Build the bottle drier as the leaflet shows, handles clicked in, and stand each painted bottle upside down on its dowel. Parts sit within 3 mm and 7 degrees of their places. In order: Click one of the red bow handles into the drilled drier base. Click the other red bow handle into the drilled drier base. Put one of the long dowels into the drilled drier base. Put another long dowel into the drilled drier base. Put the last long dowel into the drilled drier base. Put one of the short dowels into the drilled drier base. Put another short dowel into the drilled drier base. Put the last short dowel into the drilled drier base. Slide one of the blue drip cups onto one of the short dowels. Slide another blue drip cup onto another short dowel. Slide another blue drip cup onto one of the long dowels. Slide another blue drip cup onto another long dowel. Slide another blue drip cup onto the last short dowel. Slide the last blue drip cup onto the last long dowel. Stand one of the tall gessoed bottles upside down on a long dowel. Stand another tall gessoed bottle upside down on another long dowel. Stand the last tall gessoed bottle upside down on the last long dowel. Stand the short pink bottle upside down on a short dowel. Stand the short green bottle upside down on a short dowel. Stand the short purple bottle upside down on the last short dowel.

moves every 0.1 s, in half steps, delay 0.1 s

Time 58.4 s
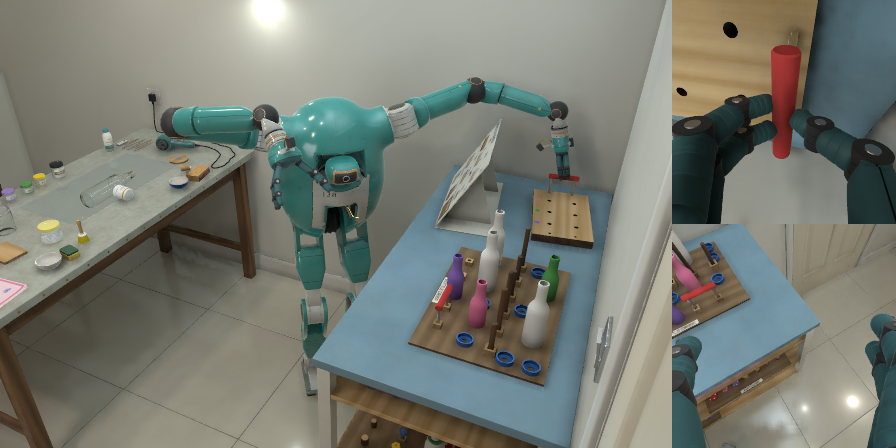C531 R476670577543564436417500444126t500425646i512574647m488574647e384647643 L705730721522596480531512594009t500513645i512485646m488488646e624664760

hold
hold
hold
L500506500
L500514500
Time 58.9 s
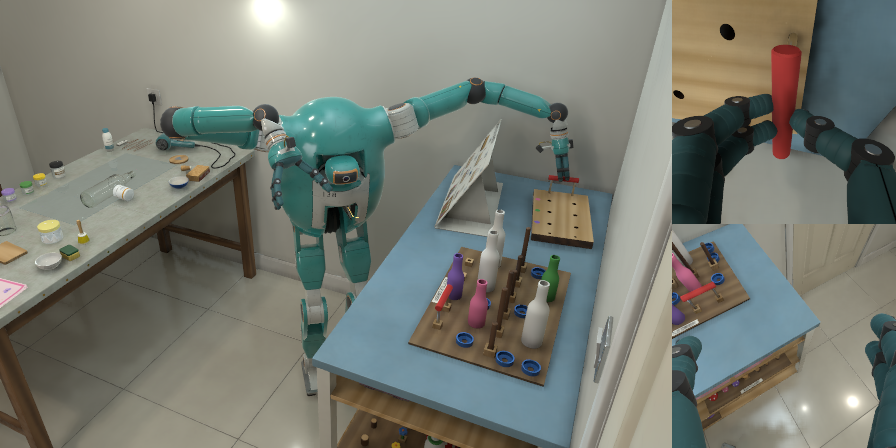C531 R476670577543564436417500444126t500425646i512574647m488574647e384647643 L705731722522596481531512594009t500513645i512485646m488488646e624664760

L500516500
L500514500
L500514500
L500514500
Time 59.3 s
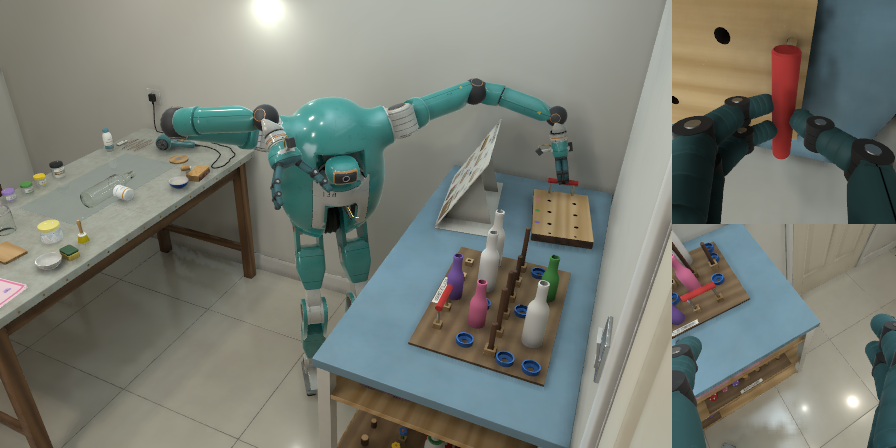C531 R476670577543564436417500444126t500425646i512574647m488574647e384647643 L705735722521596481531512594009t500513645i512485646m488488646e624664760

L498518501
L500522502t500473485i500527486
L500522502
Lt500472484i500524489
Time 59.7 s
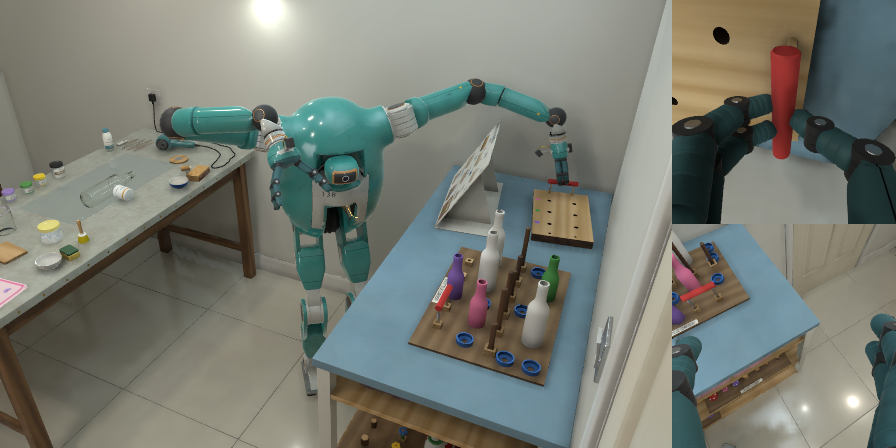C531 R476670577543564436417500444126t500425646i512574647m488574647e384647643 L705735721522595480531512594009t500513644i512485646m488487646e624665759

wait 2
L499516504
L500508502
L500502502
L498498501
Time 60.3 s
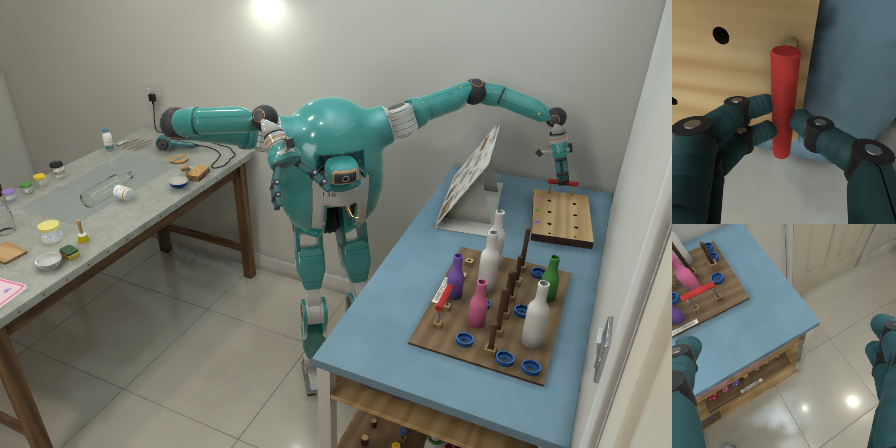C531 R476671577543564437417500444126t500425646i512574647m488574647e384647643 L705735721522596480531512594009t500513644i512485646m488487646e624664759

L498498501
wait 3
Lt500485493i500513495m500511495
Lt500501500i500501500m500501500
Lt500501500i500499500m500499500
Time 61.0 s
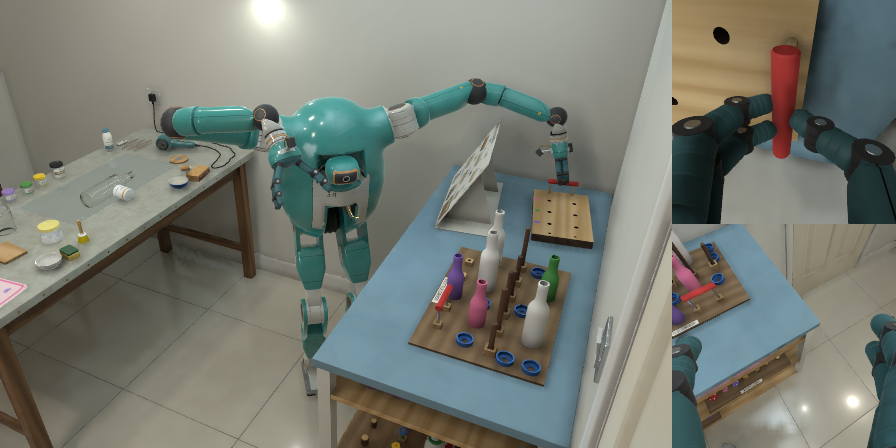C531 R476670577543564436417500444126t500425646i512574647m488574647e384647643 L705735721522596480531512594010t500513645i512485647m488487646e624664759

Lt500502500i500497500m500497500
Lt500503500i500496500m500496500
Lt500508500i500493499m500492500
Lt500510500i500493499m500491500
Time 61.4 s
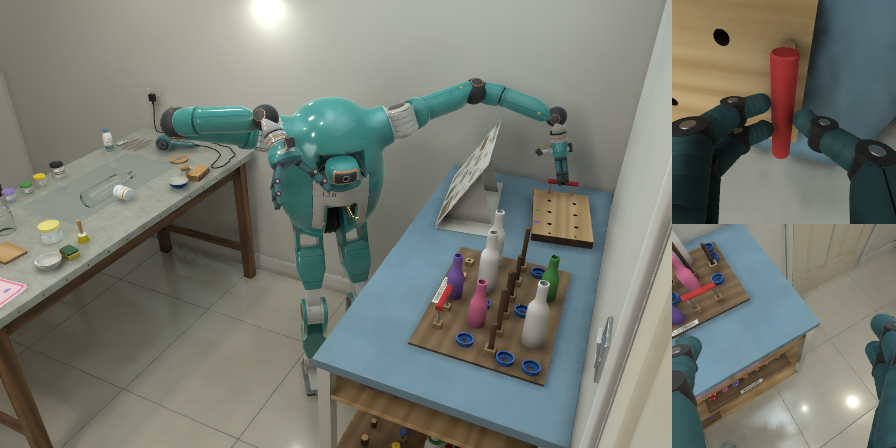C531 R476670577543564436417500444126t500425646i512574647m488574647e384647643 L705735722521596481531512594017t500517645i512481647m488483646e624664759

hold
Li500497500
hold
L500488500
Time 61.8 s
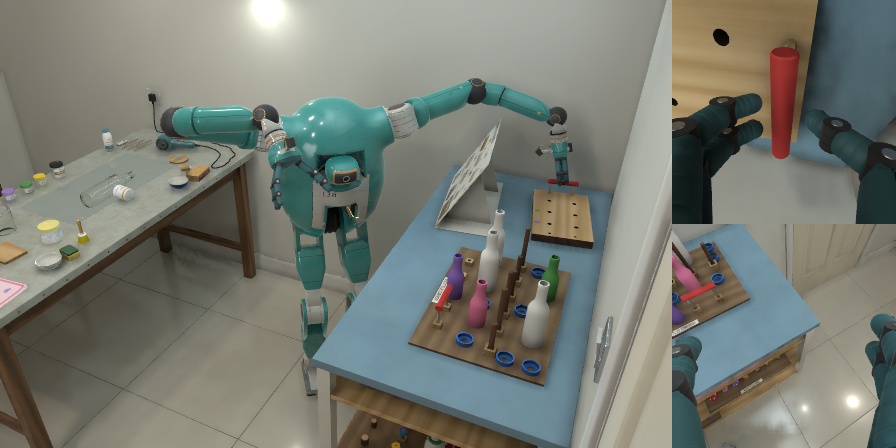C531 R476670577543564436417500444126t500425646i512574647m488574647e384647643 L705735722521596481531512594033t500525645i512475646m488476646e624664759

L500468500e496500507
L499454498500504500500t500503500i500498500m500497500
L496450491502512499500
L486452480506522499500
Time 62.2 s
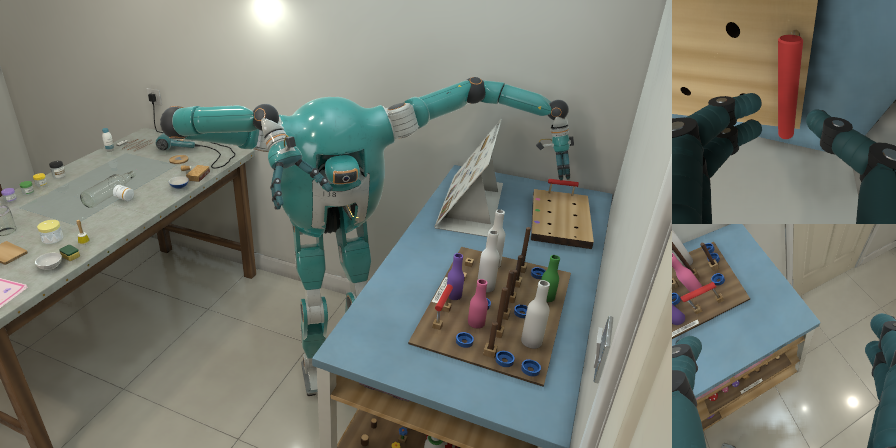C531 R476670577543564436417500444126t500425646i512574647m488574647e384647643 L704727721521596480534512593036t500527645i512474646m488474646e623664761

L474452461506530501500
L462458446508534502500
L450464433508538502500
L442470425505538503500e504498491
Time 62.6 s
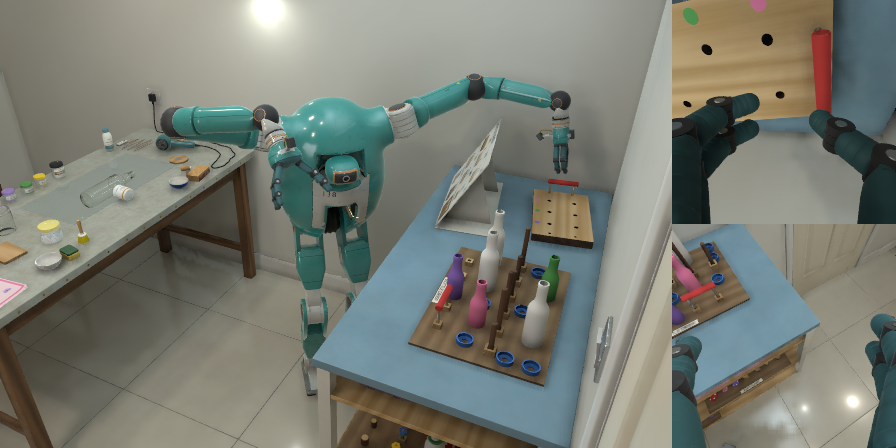C531 R476670577543564436417500444126t500425646i512574647m488574647e384647643 L698717712517597481554507584039t500529645i512473646m488473646e623660760

L437476419505536503500e505500487
L437480417503534503500e508496483
L435484417503532503500e509494480
L433486418501532502500e509494478
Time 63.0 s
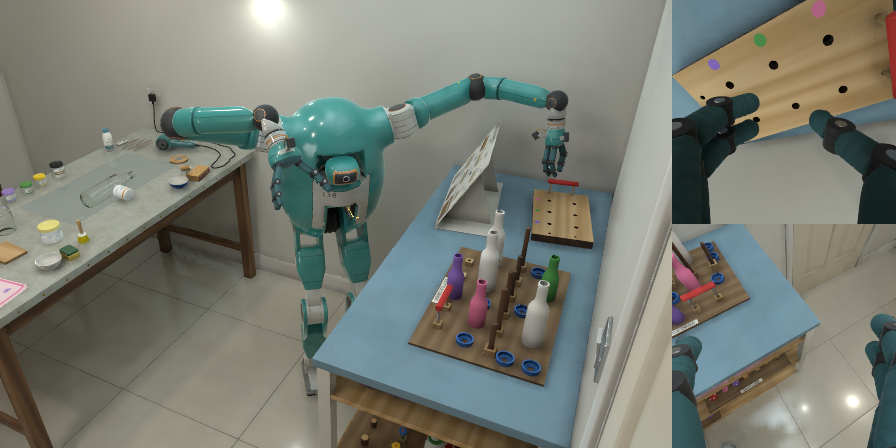C531 R476670577543564436417500444126t500425646i512574647m488574647e384647643 L684712694510598481575505566039t500529645i512473646m488473646e624660757

L431490418501532502500e510496474
L433486420502532500500e511494470
L431488420502532500500e513492464
L430490422500530500500e513492462
